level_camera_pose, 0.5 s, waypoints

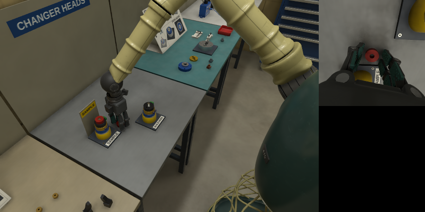R -185 733 654, 0 100 0, 73 -1 -68, 50. Camera 755, 0 70 72, 100 0 0
R454683414500600500573499432050

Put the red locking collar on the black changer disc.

R454683413500600500574500433022
